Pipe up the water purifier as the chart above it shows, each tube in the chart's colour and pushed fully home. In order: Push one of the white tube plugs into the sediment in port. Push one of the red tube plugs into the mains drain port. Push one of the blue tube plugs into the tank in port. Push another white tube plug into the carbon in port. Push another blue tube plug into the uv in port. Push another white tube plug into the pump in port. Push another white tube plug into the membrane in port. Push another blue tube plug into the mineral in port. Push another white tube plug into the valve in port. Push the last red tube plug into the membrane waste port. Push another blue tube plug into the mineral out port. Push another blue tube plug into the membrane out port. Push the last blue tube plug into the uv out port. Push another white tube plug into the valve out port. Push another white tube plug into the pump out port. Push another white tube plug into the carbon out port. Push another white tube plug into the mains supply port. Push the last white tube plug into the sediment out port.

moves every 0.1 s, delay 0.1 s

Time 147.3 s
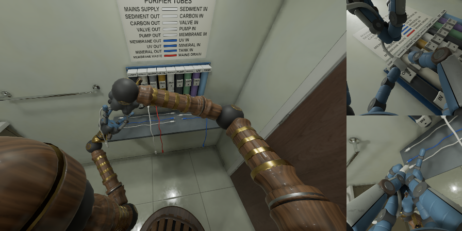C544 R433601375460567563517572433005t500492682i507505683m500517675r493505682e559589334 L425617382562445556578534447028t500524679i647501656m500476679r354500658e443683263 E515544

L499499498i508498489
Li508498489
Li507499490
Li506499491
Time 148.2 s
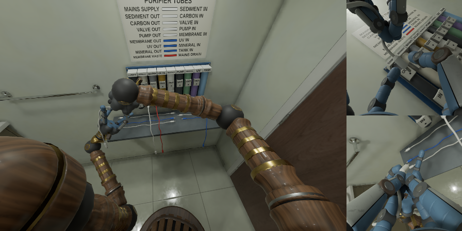C544 R433601375460567563517572433005t500492682i507505683m500517675r493505682e559589334 L425617382562446557578534448028t500524679i653500650m500476679r354500658e443683263 E515544

Li504500493
Li504499493
Li504499493
Lt500497499i495500504m500503499
L500498500499500501500t500492496i491500509m500511495r504500503
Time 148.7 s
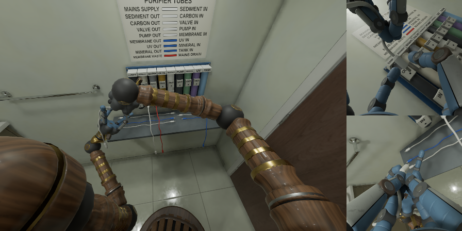C544 R433601375460567563517572433005t500492682i507505683m500517675r493505682e559589334 L425617382562446557578534447028t500524679i653500651m500476679r354500658e443683263 E515544

L501498501498500501500t500497499i495500505m500504499r501500500
L502498502498500501500t500494497i496500503m500510495r504500503
L502498502498499501500t500502501i501500499m500499501r497500498
L501497501498499502500t500504502i505500496m500495503r497500498
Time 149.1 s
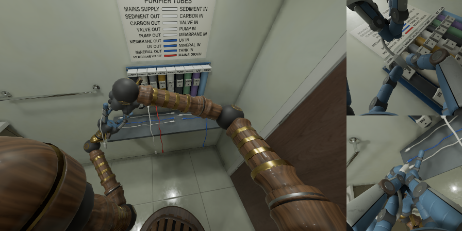C544 R433601375460567563517572433005t500492682i507505683m500517675r493505682e559589334 L425616383562448558578533447012t500517676i642500661m500485675r357500660e442683263 E515544

L501497501
L501498501499499501500
L501499501i502500498r498500498
Li500500499
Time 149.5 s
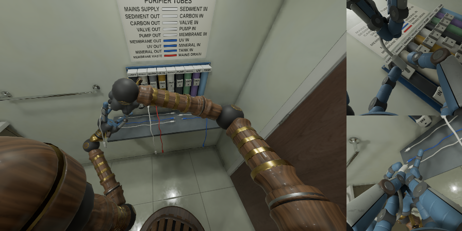C544 R433601375460567563517572433005t500492682i507505683m500517675r493505682e559589334 L425616384562449560578534447023t500522679i648500656m500479679r356500659e441683263 E515544

Li499500500
Li499499501
hold
hold
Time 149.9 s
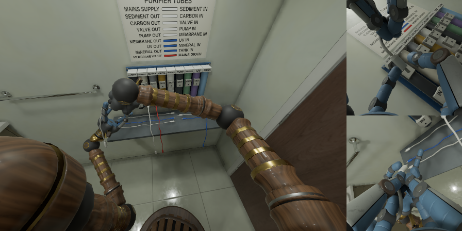C544 R433601375460567563517572433005t500492682i507505683m500517675r493505682e559589334 L425616384562449560578534447024t500522679i648501655m500479679r356500659e441683263 E515544

Li498499502
hold
Li498499502
hold
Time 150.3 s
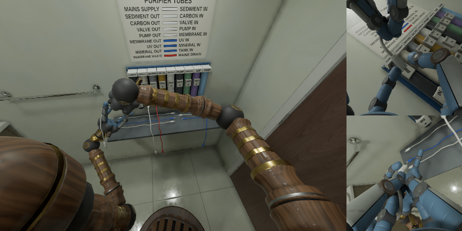C544 R433601375460567563517572433005t500492682i507505683m500517675r493505682e559589334 L425616384562449560578534447024t500522679i647500656m500479679r356500659e441683263 E515544

hold
L499498498
L498497498
Li499500501
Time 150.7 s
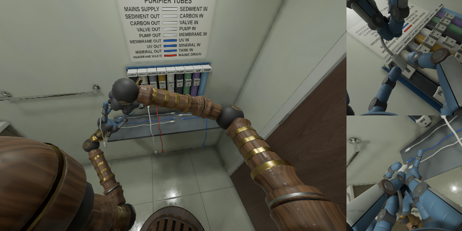C544 R433601375460567563517572433005t500492682i507505683m500517675r493505682e559589334 L424616384562449560578534447024t500522679i646500657m500479679r356500659e441683263 E515544

Lt500495500m500505500r498500498
Li500499500
Lt500495500i500499500m500506500
Lt500495500i500499500m500506500
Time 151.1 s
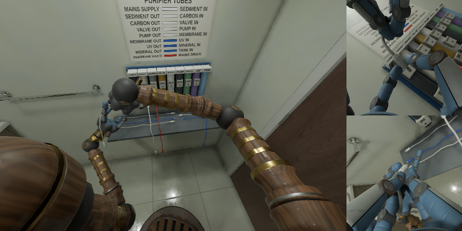C544 R433601375460567563517572433005t500492682i507505683m500517675r493505682e559589334 L424616384562449560578534447015t500517679i646500658m500483679r356500660e441683263 E515544

Lt500495500i500499500m500506500
Lt500498499m500504498
Lt500494497i497500503m500510495r500500499
Lt500490495i493500506m500515492r504500504
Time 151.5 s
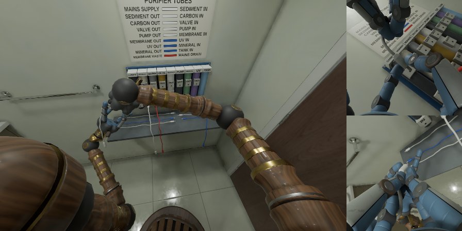C544 R433601375460567563517572433005t500492682i507505683m500517675r493505682e559589334 L424616384562449560578534447011t500515680i646500657m500485680r357500660e441683263 E515544

Lr507500506
Li492500506r508500506
Li492500506r508500505
Li492500506r506500504
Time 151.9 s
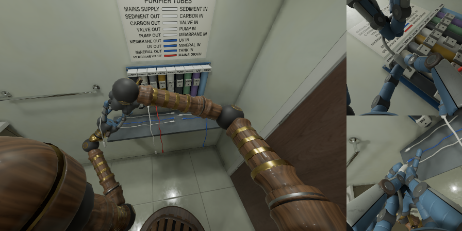C544 R433601375460567563517572433005t500492682i507505683m500517675r493505682e559589334 L424616384562449560578534447009t500514679i639500664m500486680r366500667e441683263 E515544

Li492500506r507500504
Li492500505r508500505
Li492500505r508500504
Li492500505r506500503
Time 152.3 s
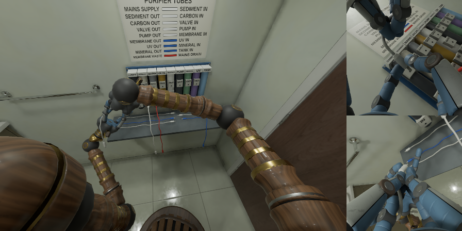C544 R433601375460567563517572433005t500492682i507505683m500517675r493505682e559589334 L424616384562449559578534447009t500514680i630500669m500486680r375500673e441683263 E515544

Li492500505r505500502
Li492500505r505500502
Lr505500502
hold
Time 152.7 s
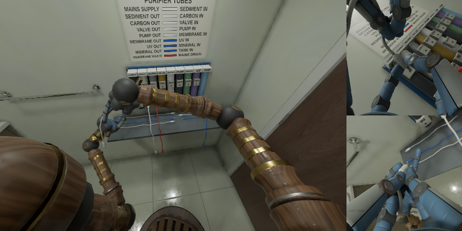C544 R433601375460567563517572433005t500492682i507505683m500517675r493505682e559589334 L424616384562449559578534447009t500514680i624500674m500486680r382500676e441683263 E515544

hold
Lt500489494i499500500m500517491r499500500
Lt500483490i501500499m500526484r497500499
Lt500479486i499500500m500531478r498500499
Li496500502m500531478r501500500
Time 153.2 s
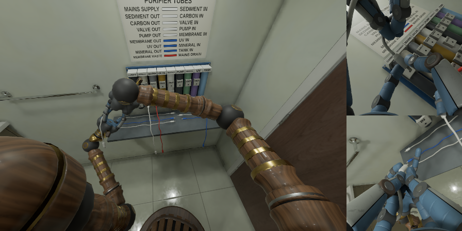C544 R433601375460567563517572433005t500492682i507505683m500517675r493505682e559589334 L424616384562449559578534447008t500514679i624500674m500486680r382500676e441683263 E515544

Li494500503r502500501
Lt500479487i494500503
hold
hold
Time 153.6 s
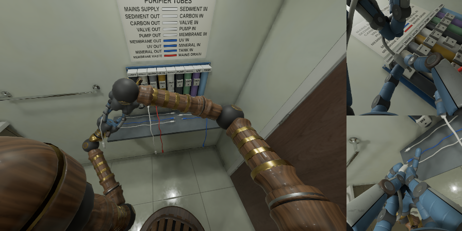C544 R433601375460567563517572433005t500492682i507505683m500517675r493505682e559589334 L424616384562449559578534447008t500514679i621500675m500486680r383500677e441683263 E515544

R502499498 Li495500502r501500500
R503499498t500511493i484496491m500496498r513496491
R504499499t500497497i501496496m500502501r497496496
R504499499t500485498i518496499m500507503r481496500
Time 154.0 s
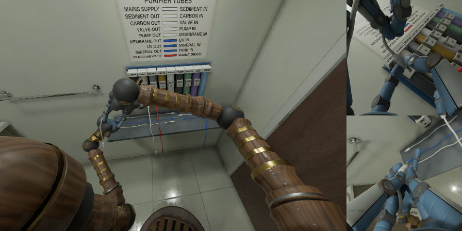C544 R434601375460567563517572433006t500492682i508505683m500517675r493505681e560589334 L424616384562449559578534447008t500514679i618500676m500486680r384500677e441683263 E515544

R504498499t500489496i519496498m500508504r482496499
R504498499t500486499i515498498r481497499
R504498498t500493499r486498498
R504498498r489498500
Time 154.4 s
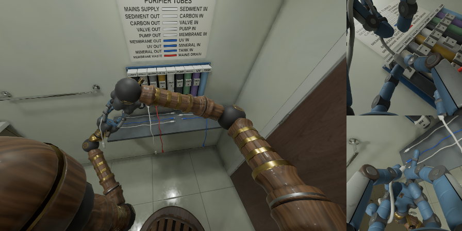C544 R435601376460567563517572433027t500478679i523500679m500525678r478501678e561589334 L424616384562449559578534447008t500514679i617499676m500486680r384500677e441683263 E515544

R505497497i501500500
R505496496
R506494495r497499501
R506492494r499499502
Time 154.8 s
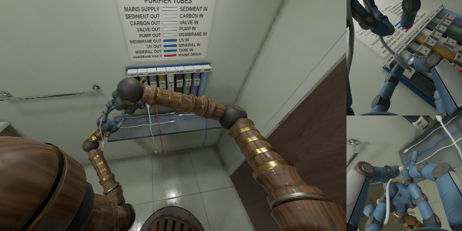C544 R437601375460567563517572433031t500474679i525500678m500525679r470500677e563589334 L424615384562449559578534447008t500514679i618499676m500486680r384500677e441683263 E515544

R507491492r500500502
R508491491r502500501
R509491492r504500500
R509490491r505500499
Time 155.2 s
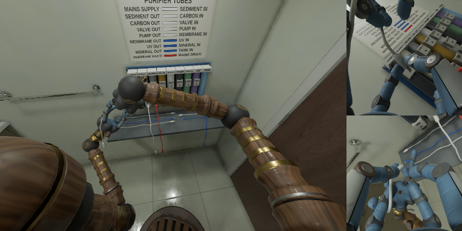C544 R440598373460567563517572433031t500474679i526500678m500525679r468499680e565588334 L424616384562449559578534447008t500514679i617500676m501486680r384500677e441683263 E515544

R510488490r507500498
R512487490r508500497
R513487491r510499496 L500500499499500500500
R514487491r512498495 L499501499m494529480
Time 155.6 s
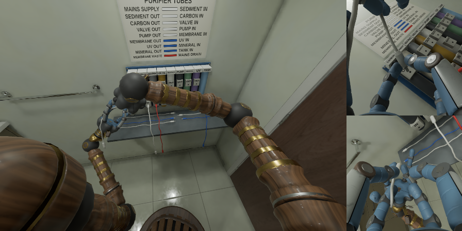C544 R444594370461567563517572433031t500474679i526500678m500525679r467501682e567586334 L424615384563450560578534447005t500513679i616500676m506488679r384500677e441683263 E515544

R514490493r510499496 Lm496522485
R514492495r509499497 Lt500503503i530499481m496495504r470500481
R510495496r499500500 Lt500501503m496498504
R507496497r496500501 Lt500499502m496500503
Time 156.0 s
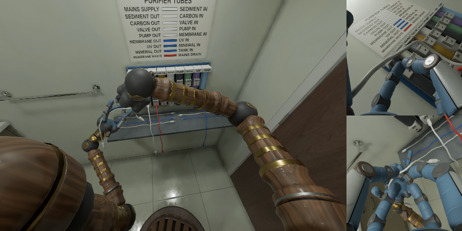C544 R449590367460567563517573433031t500474679i526500678m500525679r479500677e571585334 L424616384562450560578534447000t500509677i624500673m504494676r377500673e441683263 E515544

Rr496500501 Lt500496501m498505503
Rr498500501 Lt500494500m499507501
Lt500492500r499500499
Lt500489495i499500501m499517492r502500501
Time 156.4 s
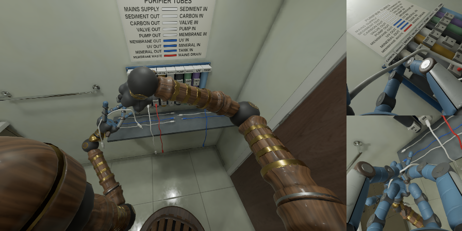C544 R451589367460567563517573433031t500474679i526500678m500525679r475499678e572585334 L424616384563450560578534447000t500508681i646500658m501492683r355500658e441683263 E515544

Lt500482487i495500504m499529483r507500506
Lt500476482i491500507m499540474r508500506
Lt500477484i492500506r508500506
Lt500477484i492500506r508500506
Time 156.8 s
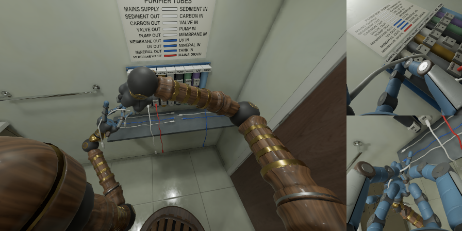C544 R451589367460567563517572433031t500474679i526500678m500525679r474499679e572585334 L424616384562450560578534447000t500506680i640500662m500494682r360500663e441683263 E515544

Li492500506r508500505
Li492500505r508500505
Li492500505r508500505
Li492500505r508500505
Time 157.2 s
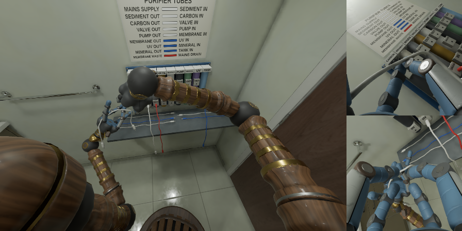C544 R451589367460567563517572433031t500474679i526500678m500525679r474499679e572585334 L424616384562450560578534447000t500507680i630500670m500495682r370500669e441683263 E515544

Li491500505r508500504
Li494500503r509500504
Li496500502r507500503
Li497500501
